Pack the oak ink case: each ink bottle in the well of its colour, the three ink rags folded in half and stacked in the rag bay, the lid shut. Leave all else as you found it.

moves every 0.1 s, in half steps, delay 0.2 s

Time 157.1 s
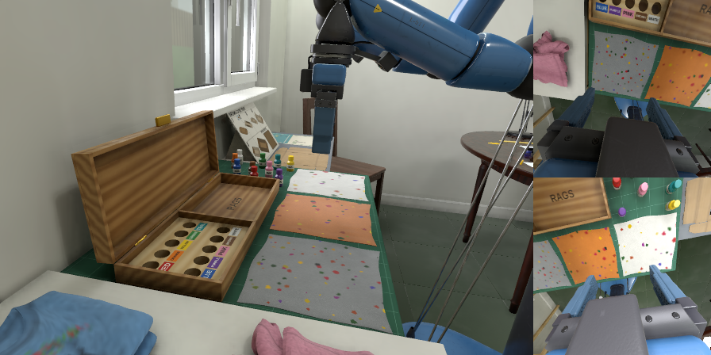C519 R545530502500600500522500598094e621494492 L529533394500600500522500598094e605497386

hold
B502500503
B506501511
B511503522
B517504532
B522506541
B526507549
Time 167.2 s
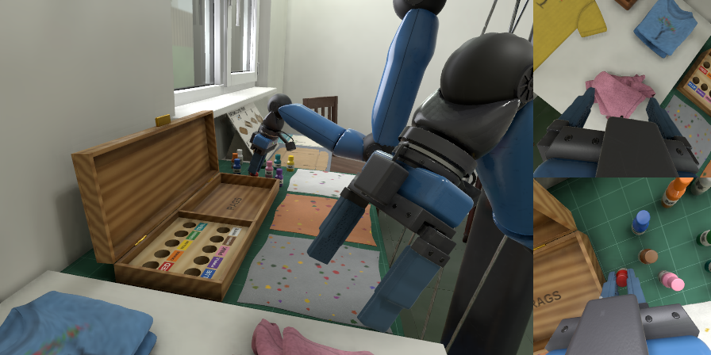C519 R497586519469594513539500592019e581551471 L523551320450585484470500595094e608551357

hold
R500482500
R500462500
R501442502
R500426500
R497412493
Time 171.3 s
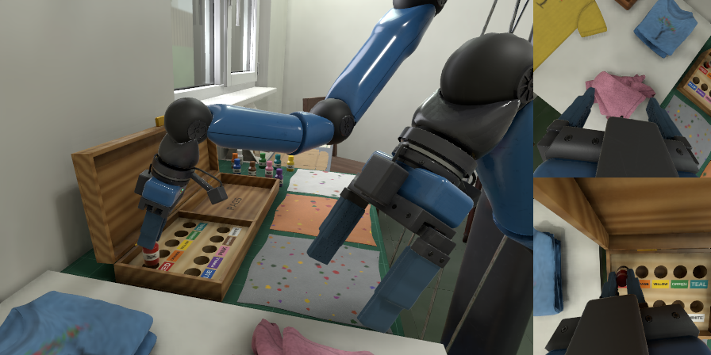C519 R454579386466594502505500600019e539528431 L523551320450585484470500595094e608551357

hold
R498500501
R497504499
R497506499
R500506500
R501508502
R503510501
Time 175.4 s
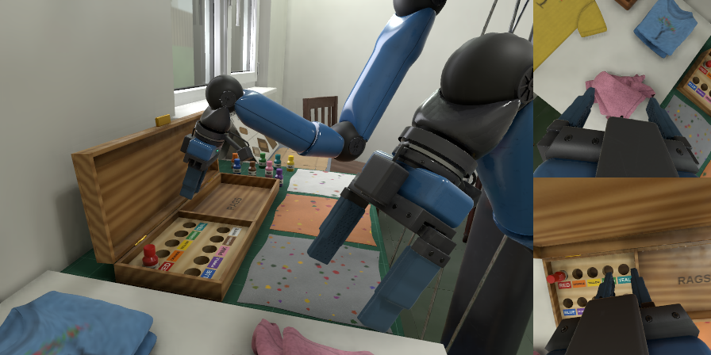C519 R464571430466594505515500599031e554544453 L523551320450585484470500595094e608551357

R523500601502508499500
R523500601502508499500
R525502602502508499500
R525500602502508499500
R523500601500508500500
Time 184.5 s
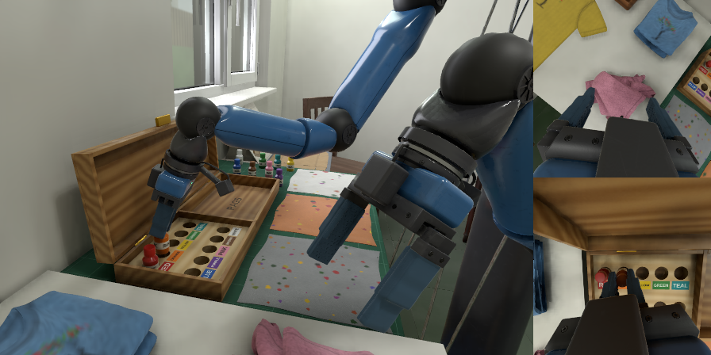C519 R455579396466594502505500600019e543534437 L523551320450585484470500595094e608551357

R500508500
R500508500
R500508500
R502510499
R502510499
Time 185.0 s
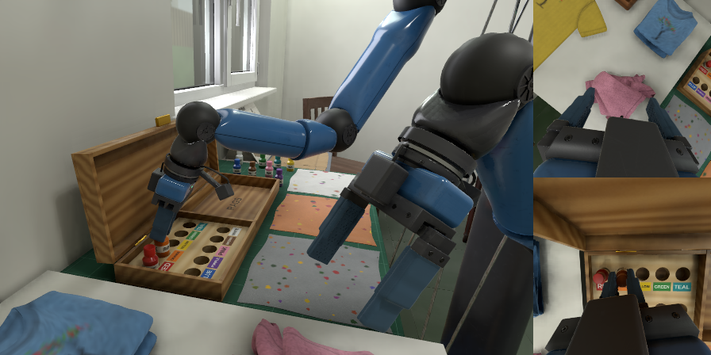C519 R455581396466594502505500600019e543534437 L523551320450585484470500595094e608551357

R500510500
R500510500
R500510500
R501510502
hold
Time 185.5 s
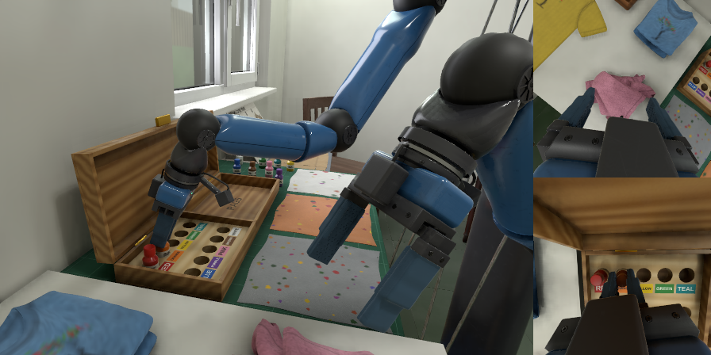C519 R455584396466594502505500600019e543534437 L523551320450585484470500595094e608551357

hold
hold
R500502500500500500515
R500502500500500500512
hold
hold
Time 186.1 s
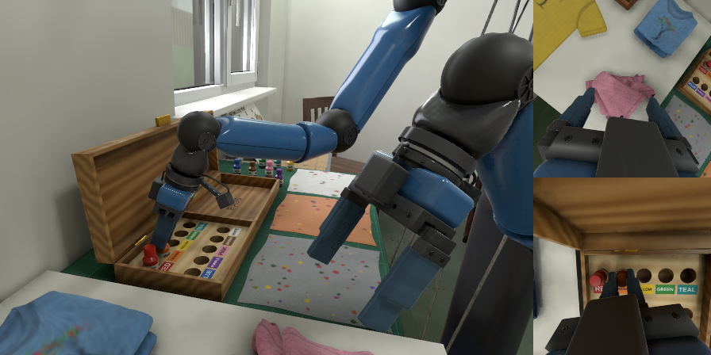C519 R455585396465594502505500600020e543534437 L523551320450585484470500595094e608551357

hold
hold
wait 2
R500482500
R501462502
R506444509
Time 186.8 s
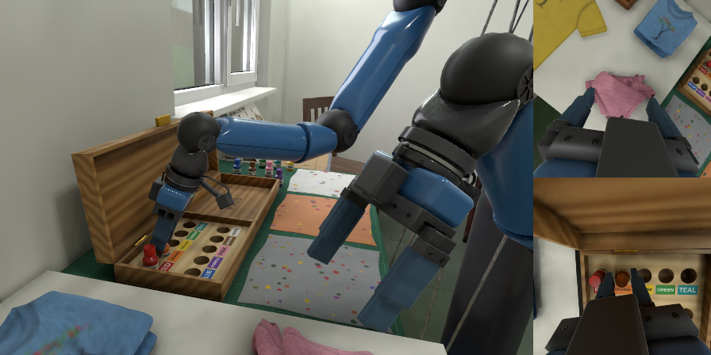C519 R455585396466594502505500600031e543534438 L523551320450585484470500595094e608551357

R511438522
R523454551502502499500
R536476580502506499500
R544494594499508498500
R543500597499506498500
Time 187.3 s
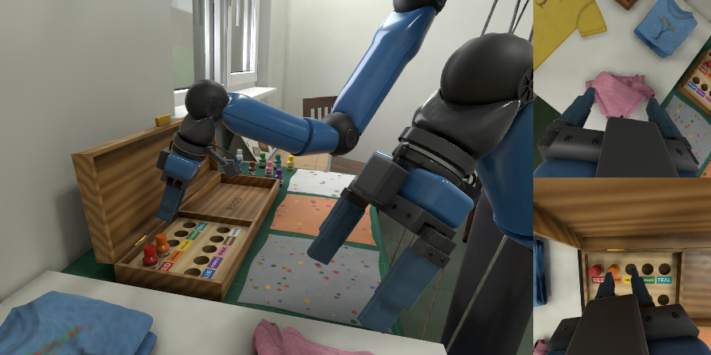C519 R459572404465594502506500600031e545537440 L523551320450585484470500595094e608551357

R543502597500506500500
R545500596502506499500
R545500596502506499500
R543502597502506499500
R543502597500508500500
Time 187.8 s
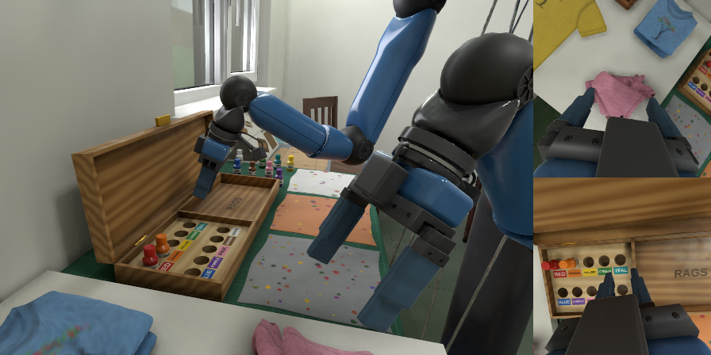C519 R471571430466594504511500599031e559546454 L523551320450585484470500595094e608551357

R545502596500508500500
R545502596502506499500
R542500595502506499500
R542500595502506499500
R542500595502506499500
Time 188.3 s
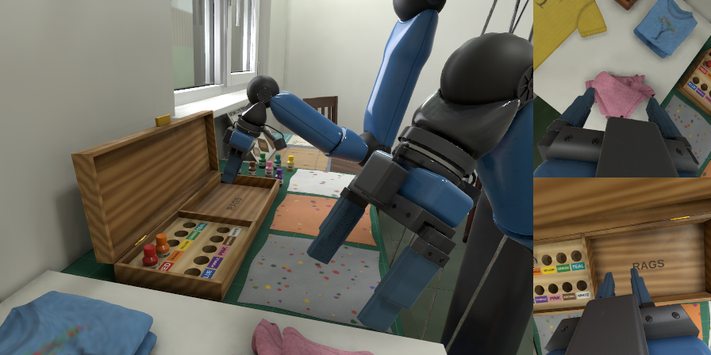C519 R483571457466594506517500598031e573551463 L523551320450585484470500595094e608551357

R544500594500506500500
R544502594500508500500
R543502597502508499500
R543500597502506499500
R542500595502506499500
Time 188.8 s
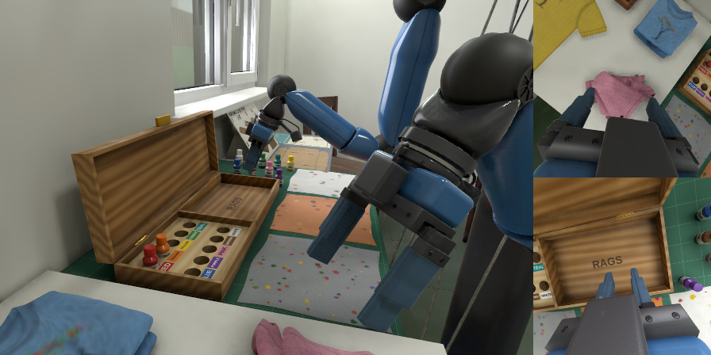C519 R496571483467594507523501597031e585552466 L523551320450585484470500595094e608551357

R542500595502506499500
R545500596502506499500
R545500596502506499500
R542500595502508499500
R542500595500508500500
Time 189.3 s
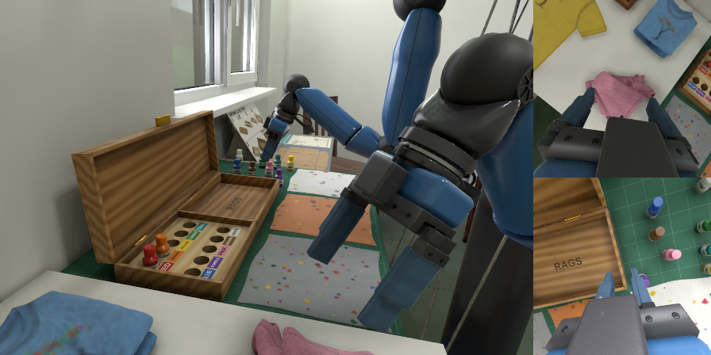C519 R508571509467594509528500596031e588552466 L523551320450585484470500595094e608551357

R543500597500506500500
R544500599502506499500
R543500597502506499500
R542502595501506497500
R542504595501508497500
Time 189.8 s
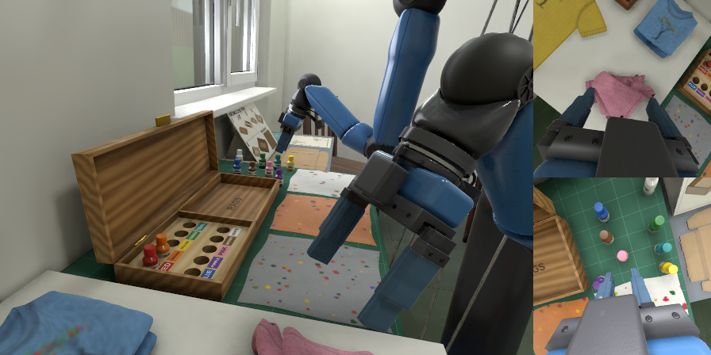C519 R520571535467594511534501594031e584552471 L523551320450585484470500595094e608551357

R541510591502508499500
R528532566
R515552537
R506554515
R501546504
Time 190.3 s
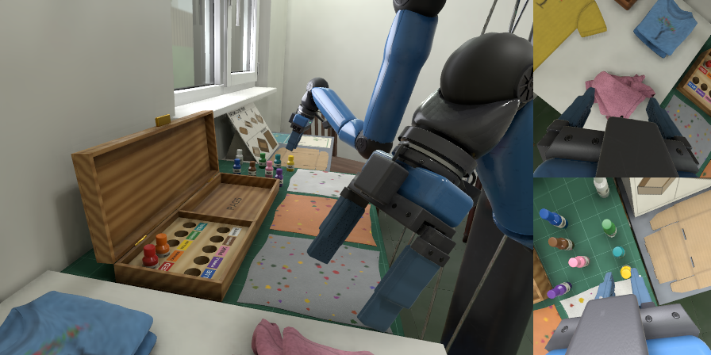C519 R530577556468594513538500592031e581550482 L523550320450585484470500595094e608551357

R500534500
R500522500
hold
R500502500
hold
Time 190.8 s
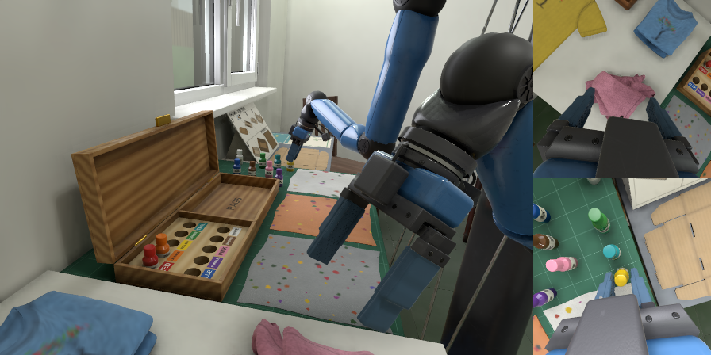C519 R530586558469594513538500592031e582551480 L523551320450585484470500595094e608551357

hold
R499500496500500500494
hold
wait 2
R499498498500500500494
hold
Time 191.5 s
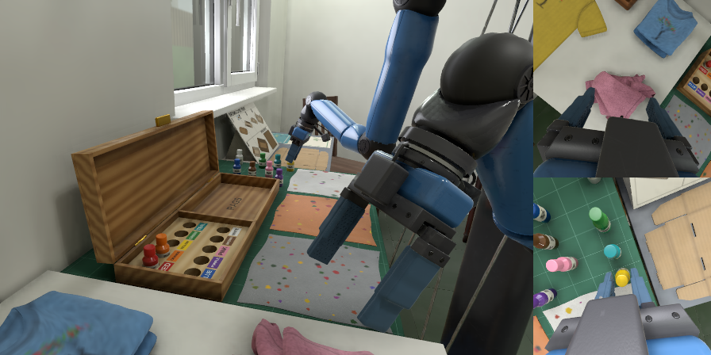C519 R530587557469594514538500592027e582551479 L523551320450585484470500595094e608551357

R502500499500500500494
hold
hold
hold
R500482500500500500494
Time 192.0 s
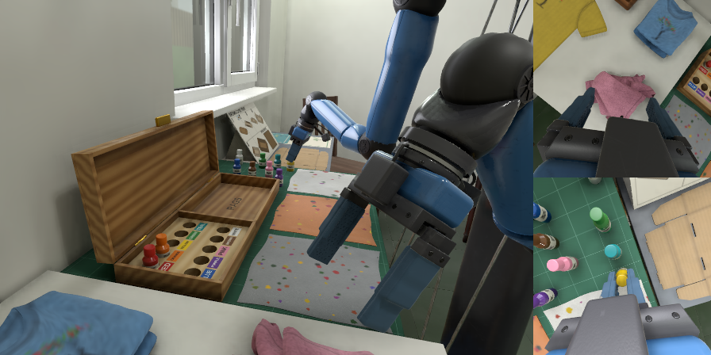C519 R530586557468594514538500592019e582551479 L523551320450585484470500595094e608551357

R500462500
R500440500
R499424498
R494410491
R489410478
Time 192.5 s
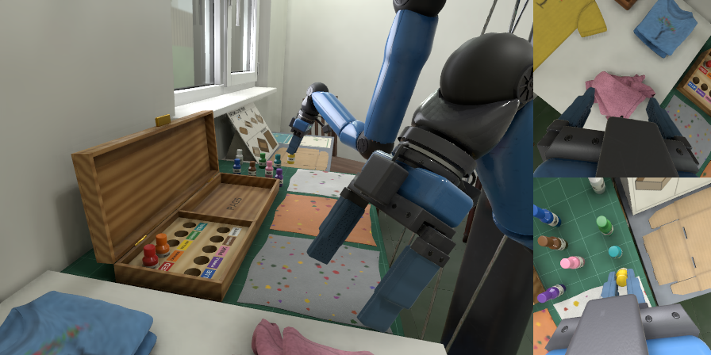C519 R530577557468594514539499592019e582550481 L523551320450585484470500595094e608551357

R476436449497496499500
R462468420497494499500
R454490406500492500500
R453498403501492502500
R455500402498494501500
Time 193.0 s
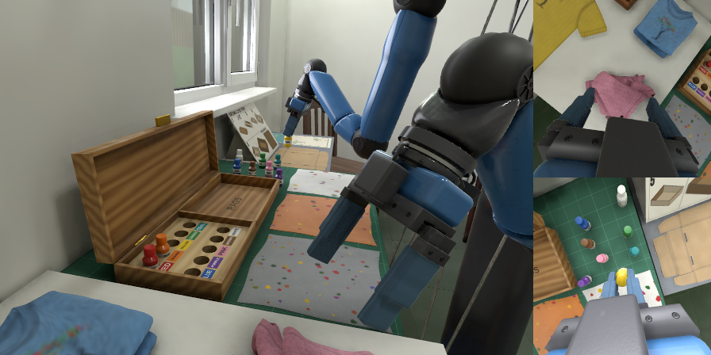C519 R524560544469594513536500593019e578550483 L523550320450585484470500595094e608551357

R455500402498494501500
R453500403498492501500
R453500403498492501500
R455500402498492501500
R455502402498494501500
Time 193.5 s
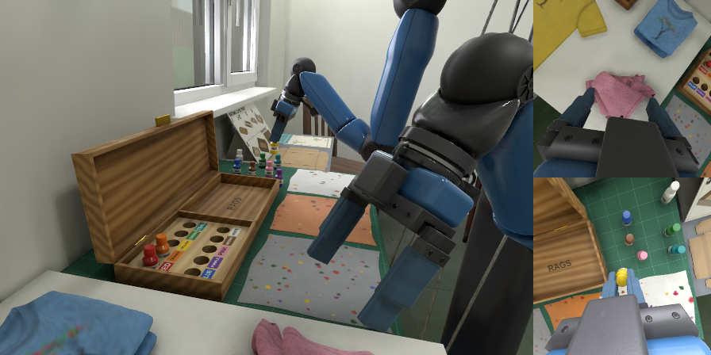C519 R511560517468594511530499595019e581551472 L523551320450585484470500595094e608551357

R453500403501494502500
R453500403501492502500
R455500404498492501500
R453500403498492501500
R453500403498494501500
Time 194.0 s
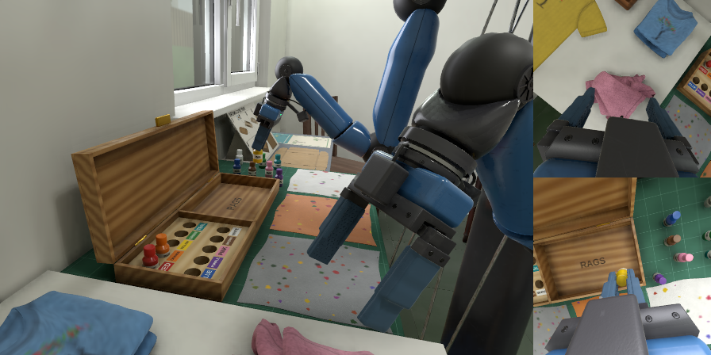C519 R498560490467594509524499597019e581552468 L523551320450585484470500595094e608551357

R453500403498494501500
R455500402498492501500
R455500402498492501500
R453500403498492501500
R453500403500492500500
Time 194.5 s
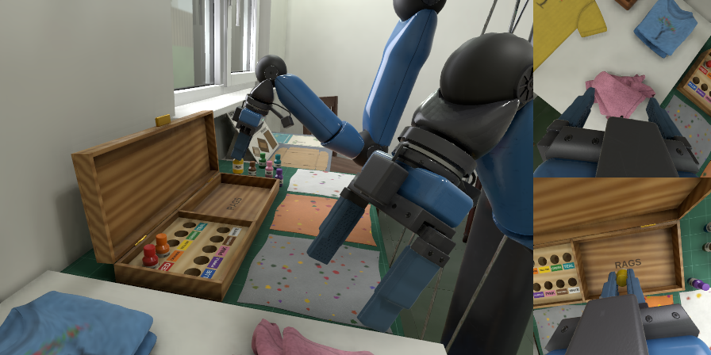C519 R486560464466594507518499598019e572550465 L523551320450585484470500595094e608551357

R453498403500494500500
R455498402498494501500
R455500402498492501500
R455500402498492501500
R455498404498494501500
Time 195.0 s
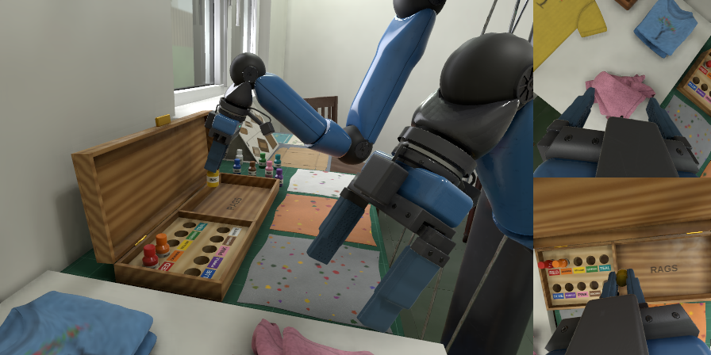C519 R473560437466594505512499599019e559547457 L523551320450585484470500595094e608551357

R453500404500494500500
R454512406500492500500
R460526415498492501500
R474546446
R489562478
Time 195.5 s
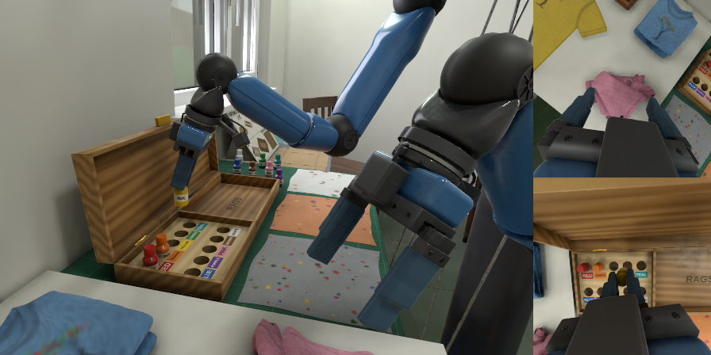C519 R460562411467594503506499600019e546539445 L523551320450585484470500595094e608551357

R498560494
R500548500
R501534502
R501522502
R501512502
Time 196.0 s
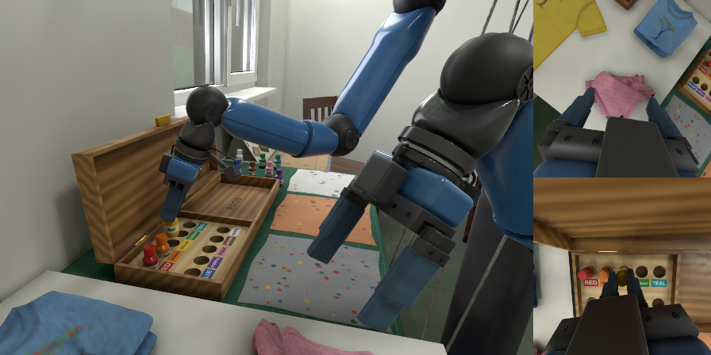C519 R458576406466594502505500600019e546538442 L523551320450585484470500595094e608551357

hold
R500498500
hold
hold
hold
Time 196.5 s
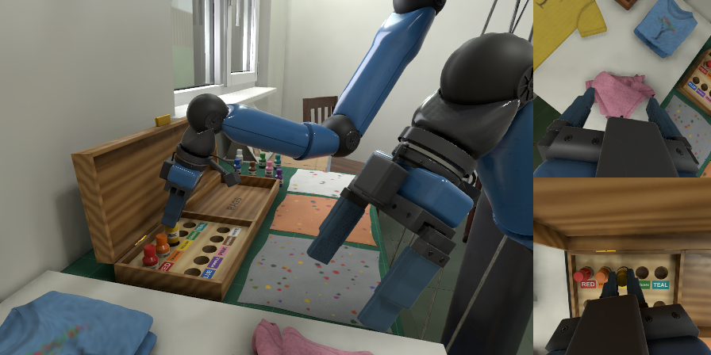C519 R458579406466594501505500600019e547538443 L523551320450585484470500595094e608551357

R500500500
R500502500
R500504500
R500506500
R500506500
R500508500
R500510500
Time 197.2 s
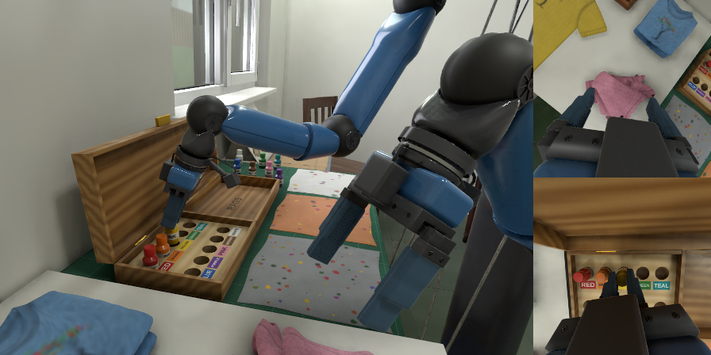C519 R458580406466594501505500600019e547538443 L523551320450585484470500595094e608551357

R501510502
R501510502
R500510500
R502510499
R502510499
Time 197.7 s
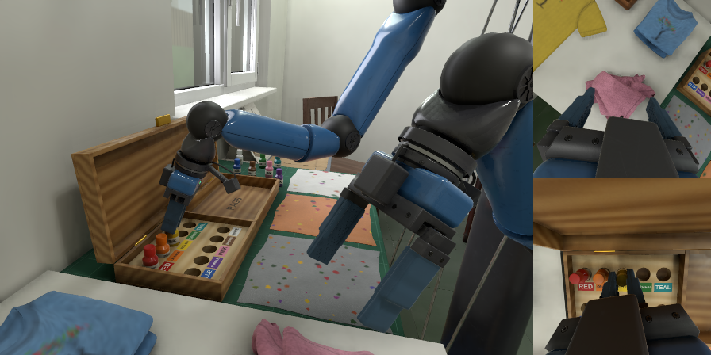C519 R458582406466594501505500600019e547539443 L523551320450585484470500595094e608551357

R500510500
R500506500
hold
hold
R500502500500500500515
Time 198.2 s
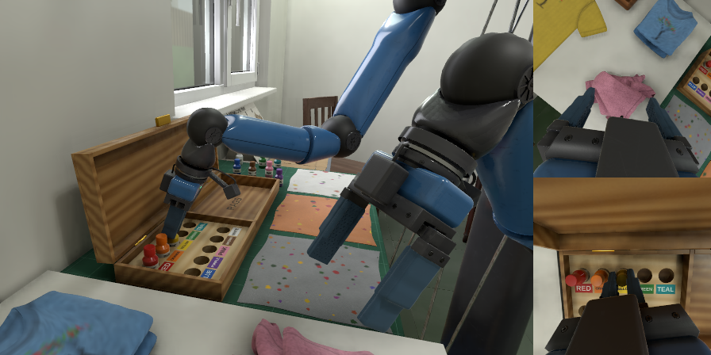C519 R458585406466594501505500600019e547539443 L523551320450585484470500595094e608551357

R500502500500500500512
hold
hold
hold
hold
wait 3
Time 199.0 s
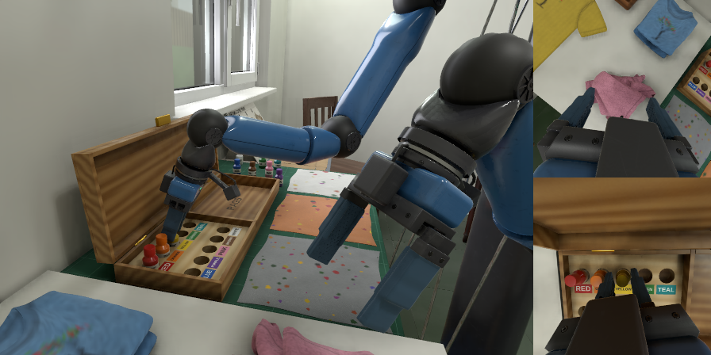C519 R458585406466594501505500600031e547539443 L523551320450585484470500595094e608551357

R500480500
R501460502
R503444512
R508438527
R517456560500504500500
R525480591502508499500
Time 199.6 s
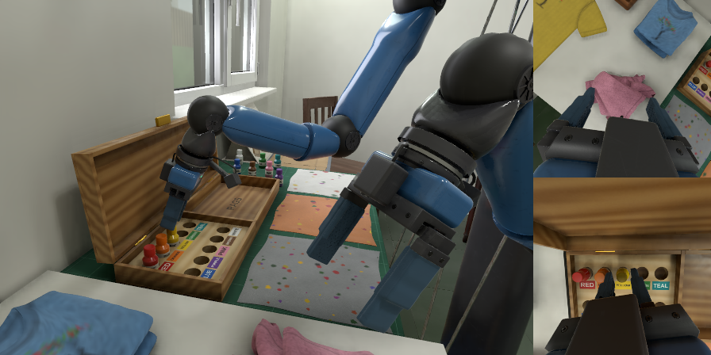C519 R458578407466594501505500600031e547539444 L523551320450585484470500595094e608551357

R529494605502508499500
R529500607500508500500
R531502606500506500500
R531500606502506499500
R529500607502508499500
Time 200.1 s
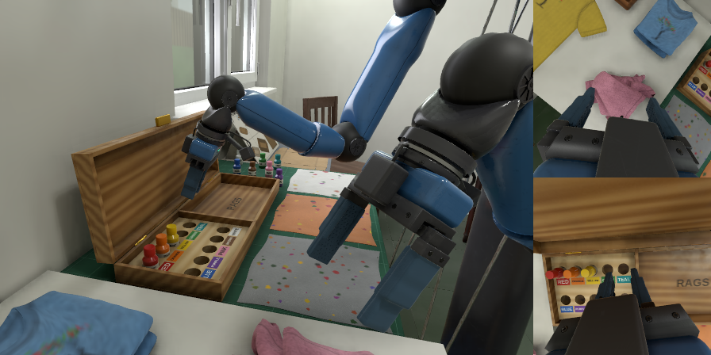C519 R464571430466594503510500599031e555545454 L523551320450585484470500596094e608551357

R529502605500508500500
R531502606500508500500
R531500606502508499500
R529500605502506499500
R529500605502506499500
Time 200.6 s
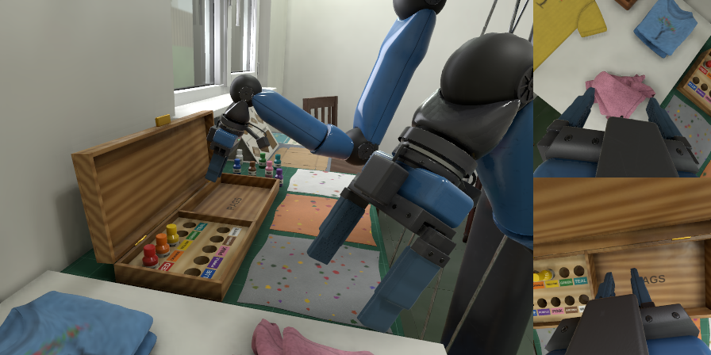C519 R473571459466594505516501599031e566549464 L523551320450585484470500595094e608551357

R531500604500508500500
R529500605500508500500
R529500605502508499500
R531500604502508499500
R531500604502506499500
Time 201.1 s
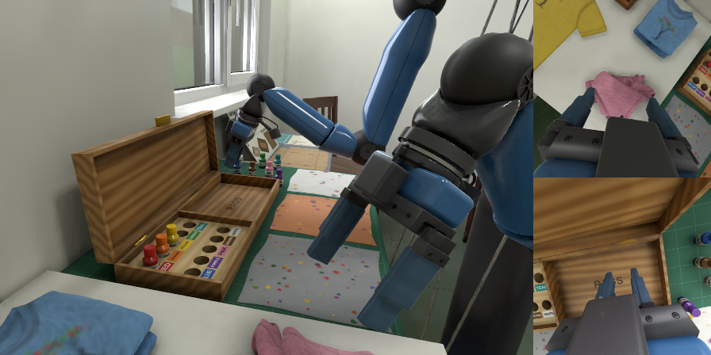C519 R481571488466594507523501597031e572550469 L523551320450585484470500595094e608551357

R531500604502506499500
R529498607500508500500
R529500607500508500500
R529500605502508499500
R531500604502508499500
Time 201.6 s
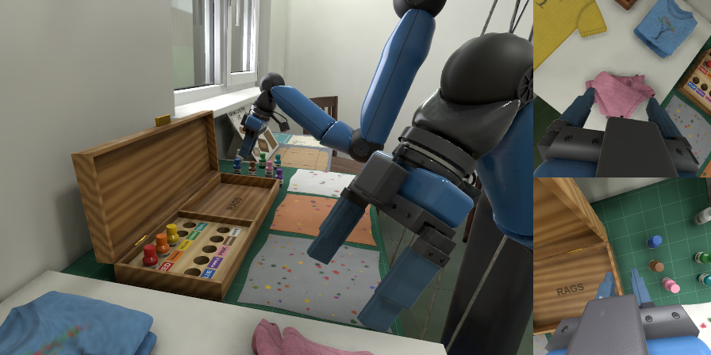C519 R490571517467594509529501596031e572550476 L523551320450585484470500595094e608551357

R529498605502506499500
R529500605502506499500
R531502604502508499500
R528508598500508500500
R521530574500506500500
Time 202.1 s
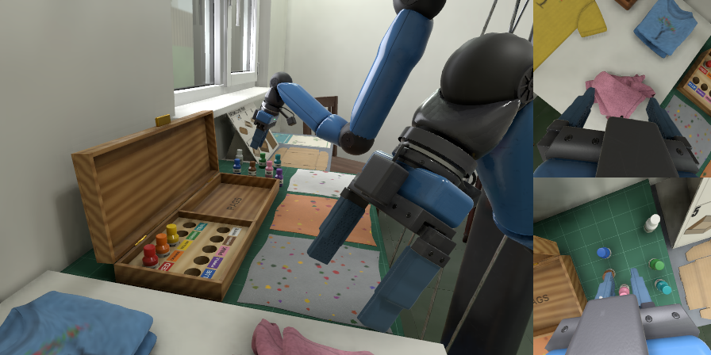C519 R498572546468594512535500594031e569547487 L523551320450585484470500595094e608551357

R513550542
R505554517
R501546502
R501534497
R499522498
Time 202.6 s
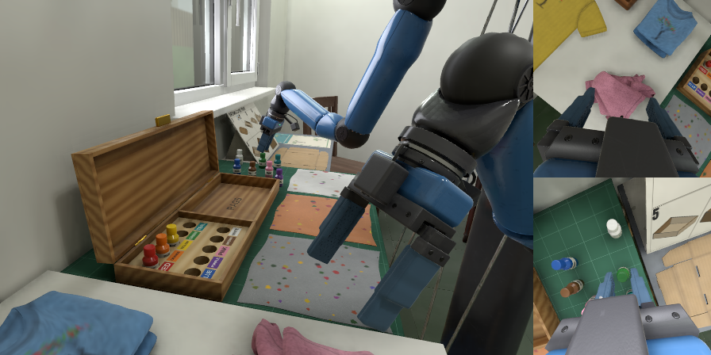C519 R503581563468594513538501592031e568545494 L523550320450585484470500595094e608551357

R500512500
hold
hold
hold
R500498500500500500494
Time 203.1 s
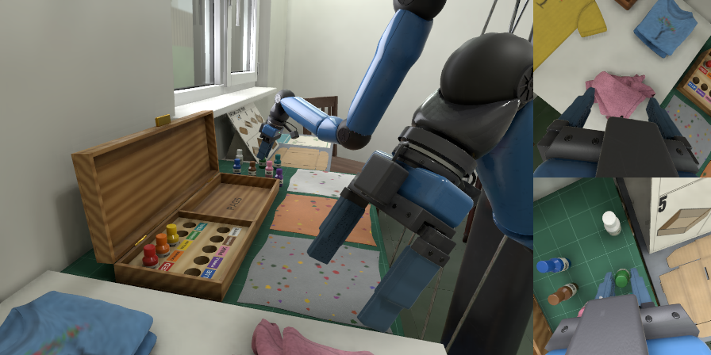C519 R503587563469594513539500592031e569546492 L523551320450585484470500595094e608551357

hold
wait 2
R500500500500500500494
hold
R500500500500500500494
hold
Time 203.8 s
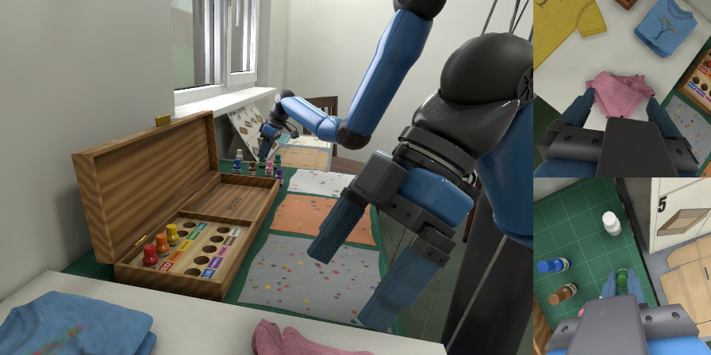C519 R503586563469594513539500592020e569546492 L523551320450585484470500595094e608551357

hold
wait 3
R500482500
R500462500
R500440500
R501426497
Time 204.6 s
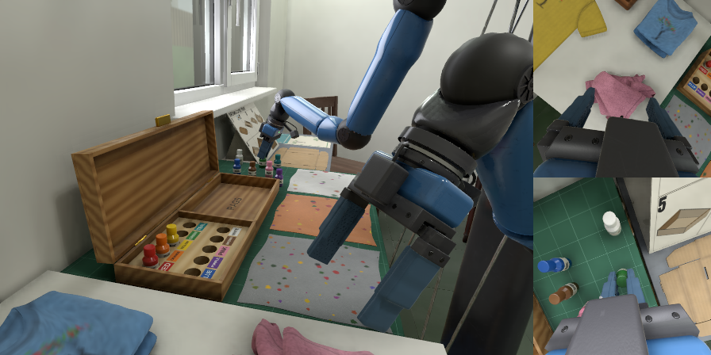C519 R503585563469594513539500592019e569546493 L523551320450585484470500595094e608551357

R498412490
R493410477
R484436448500496500500
R476468417500494500500
R472490402500492500500
